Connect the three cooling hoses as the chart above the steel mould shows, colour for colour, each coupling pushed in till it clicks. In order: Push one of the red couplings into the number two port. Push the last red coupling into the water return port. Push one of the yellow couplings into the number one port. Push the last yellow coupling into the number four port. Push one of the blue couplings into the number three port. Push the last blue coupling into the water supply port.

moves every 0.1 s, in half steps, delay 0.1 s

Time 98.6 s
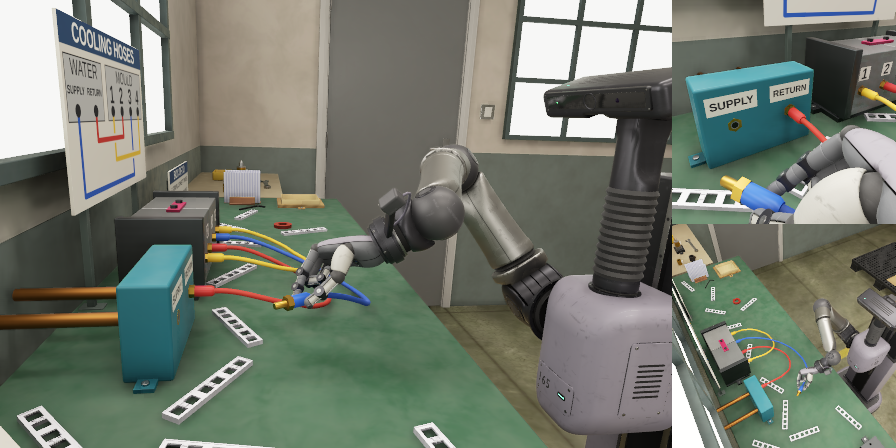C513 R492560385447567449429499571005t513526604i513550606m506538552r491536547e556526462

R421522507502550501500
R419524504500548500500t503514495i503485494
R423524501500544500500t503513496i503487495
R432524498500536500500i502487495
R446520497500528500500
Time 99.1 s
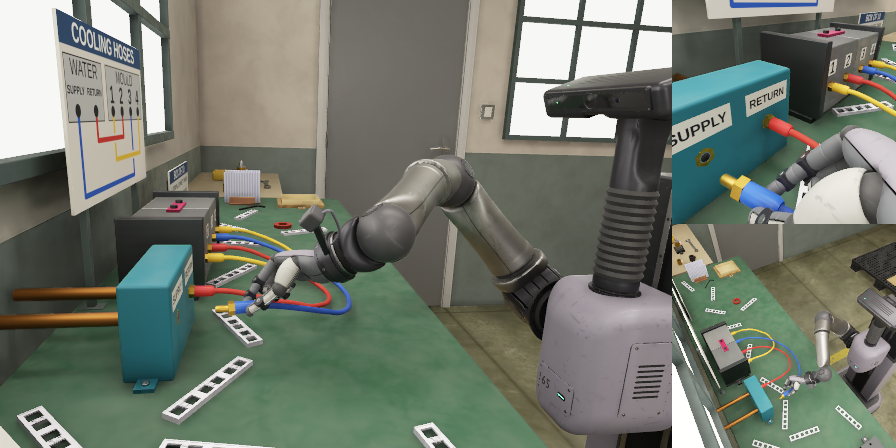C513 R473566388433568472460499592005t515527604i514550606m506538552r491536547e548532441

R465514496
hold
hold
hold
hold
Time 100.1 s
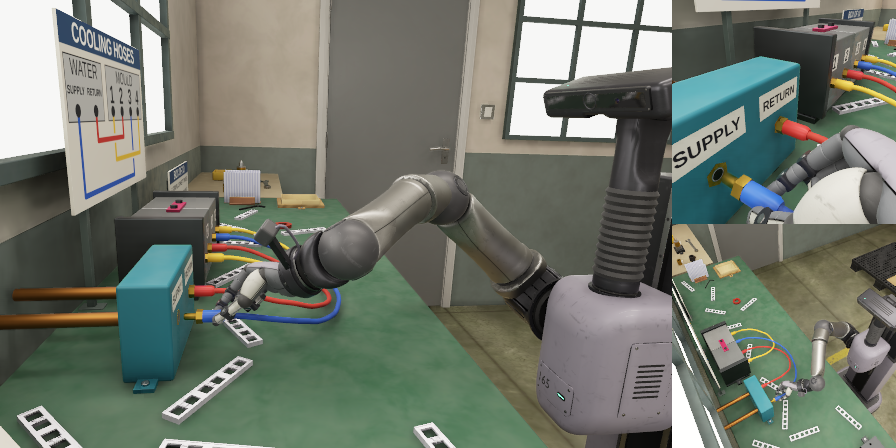C513 R465568387430568477466498594005t515526604i513550606m506538552r491536547e546535437

R484500496
R488500498
hold
R498498499
Rt502515495i503484494
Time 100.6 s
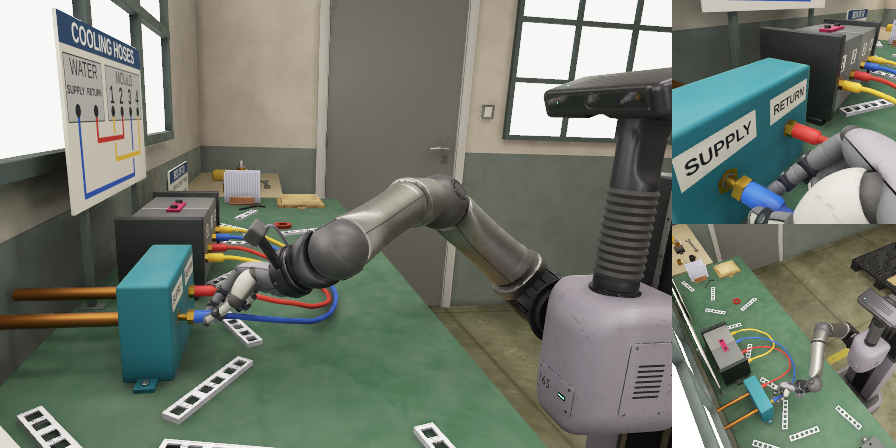C513 R463568387430568476466498594005t515527604i513550605m506538552r491536547e545537436

Rt502518494i504481492
Rt502521492i504479490
R496498499t503529486i506471484
R488498498t504533483i507468480
R482498496
R477500494
R476500491
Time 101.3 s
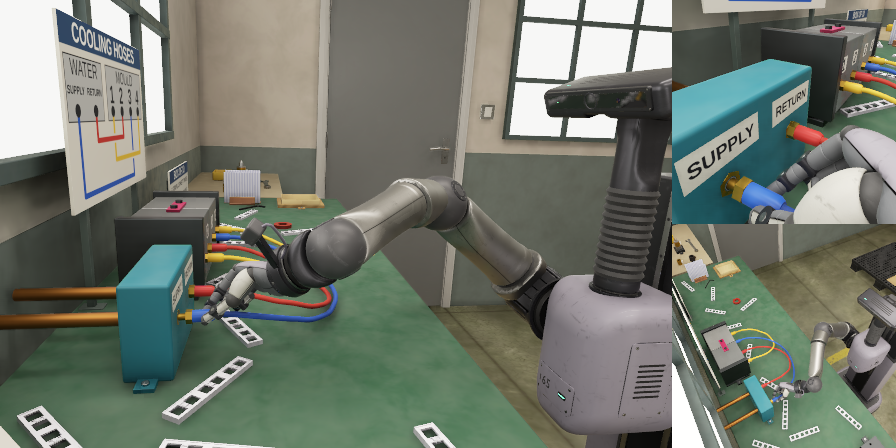C513 R462568387430568477466498594003t514528604i513549605m506538552r491536547e544538435

R476500491499498502500
R476502491
Rt504532483
hold
hold
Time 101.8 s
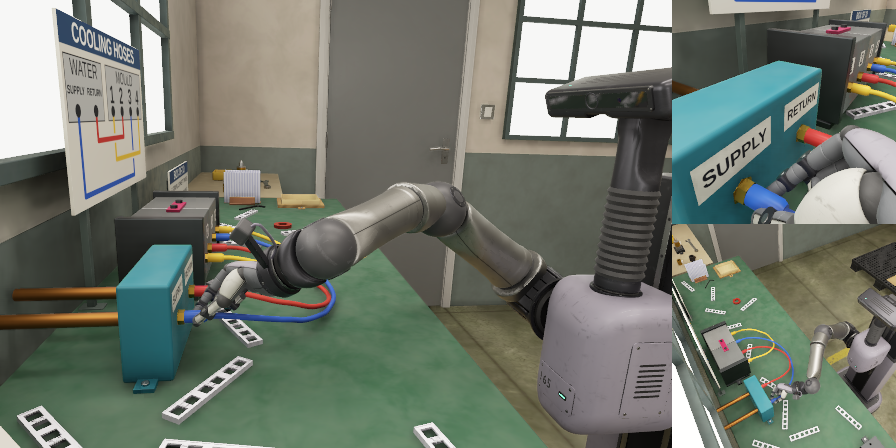C513 R459568386430568476466498594004t512527604i513549605m506538552r491536547e544540433

R494500498500500500500
R503500499
R506498500
R508498501502500501500
R508496501
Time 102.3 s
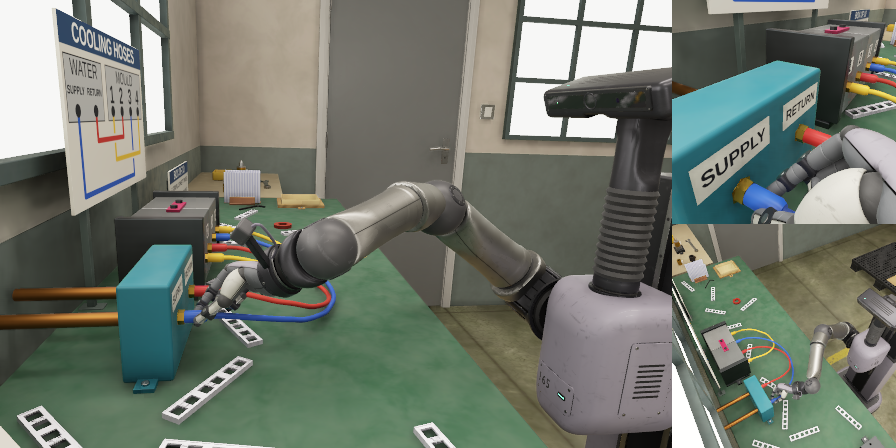C513 R460568386430568477466498594004t512527604i513549605m506538552r491536547e544539433

hold
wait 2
R504496500t503526489i505474487
R503496499t501509497i502491497
Rt500499500i500501500
R504492500t500498500i500502500
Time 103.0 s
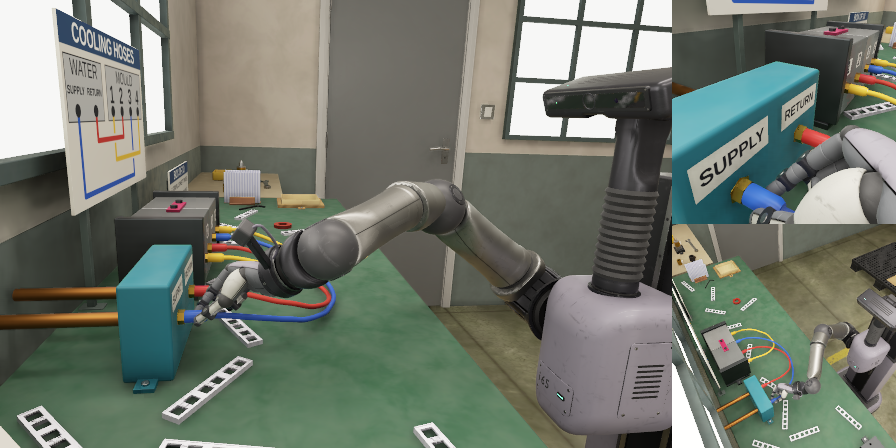C513 R460568387430568477467497594006t513526604i514551606m506538552r491536547e544539434

R511476500t500497500i499502500
R523458502t500496500i499503500
R542434507t500490500i500511500m500499504r500499504
R560418510t500492500i500510500m500499503r500497505
R581408511m500499507r500498505
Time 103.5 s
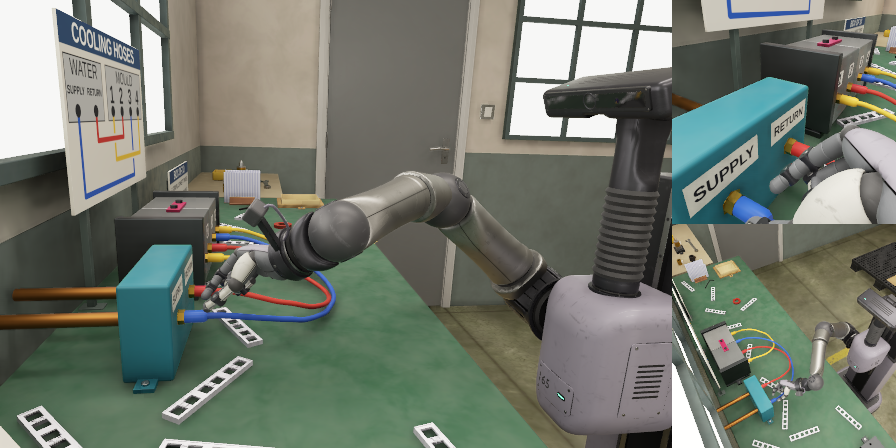C513 R465559387430568477466497594019t513517604i513561606m506537555r491535550e548534436

R591410513m500499506r500499505
R589424512m500500505
R575440511m500500503
R550464508
Rr500500501
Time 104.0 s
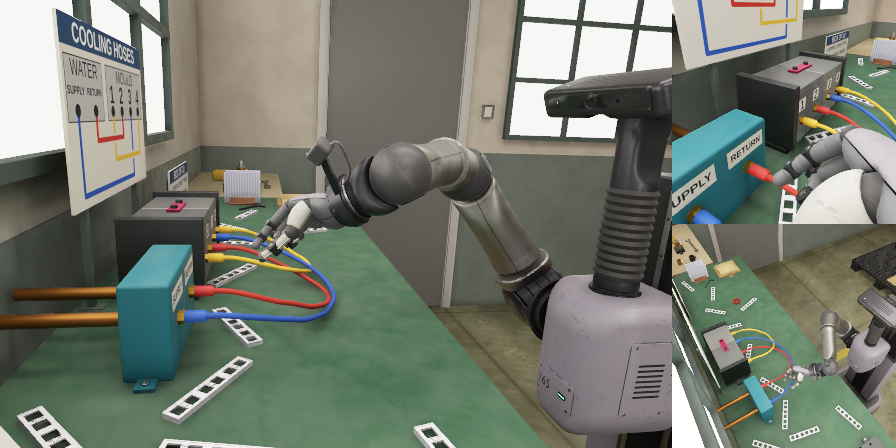C513 R480545390430567477466497594022t513515604i513563606m506536562r491534555e555526441

hold
hold
hold
hold
hold
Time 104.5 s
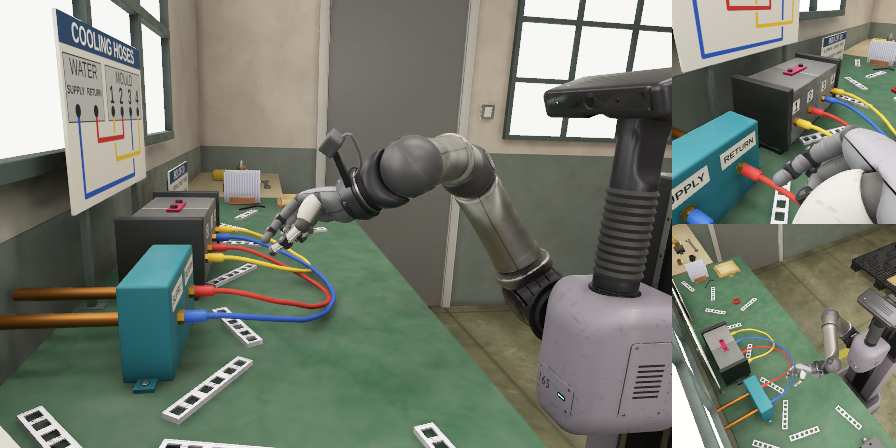C513 R482544390430568477466497594022t513515604i513563606m506536562r491534555e557524443

hold
hold
hold
hold
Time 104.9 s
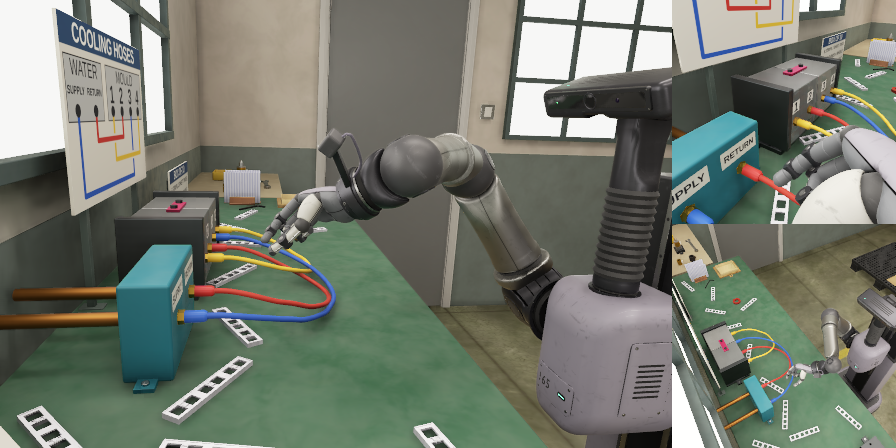C513 R482544390430568477466497594022t513515604i513563606m506536562r491534555e557524443

hold
hold
hold
hold
hold
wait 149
done
